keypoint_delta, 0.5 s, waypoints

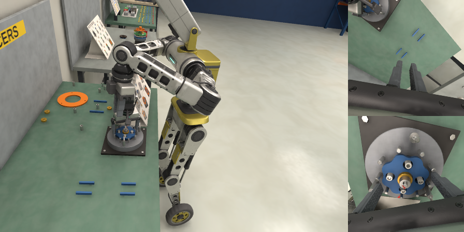R -154 751 935, -7 99 14, -89 0 -45, 108. L -138 472 683, -10 99 -6, 53 0 -85, 18. Base. Camera 824, 7 56 82, 99 -12 0

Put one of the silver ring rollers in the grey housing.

R442461527490499511501499491 L500500500 B500500500
